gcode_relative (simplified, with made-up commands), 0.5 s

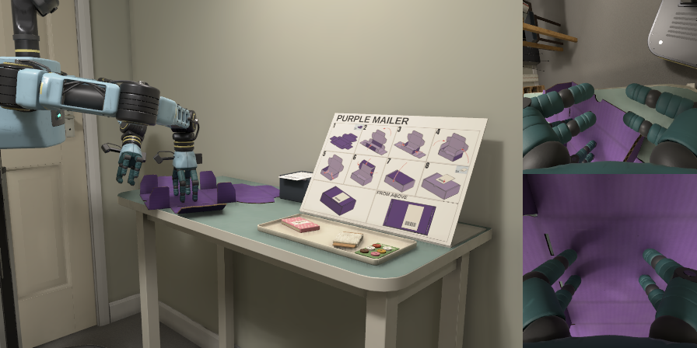R 462 -20 820, -1 0 -100, -13 99 0, 76, tips 19 -46 131, 19 46 131, -19 46 131, -19 -46 131. L 294 53 851, -10 -69 -72, -27 71 -65, 30, tips 19 23 109, 19 -23 109, -19 -23 109, -19 23 109. Base. Camera 345 -1423 1126, 24 95 -17, 97 -25 0

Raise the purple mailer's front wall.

T1 G91 G1 X-0.2 Y0.7 Z-6.7 A0.0 B0.0 C0.0 S75.9
T2 G91 G1 X-0.4 Y-1.1 Z0.3 A0.0 B0.1 C0.0 S30.2
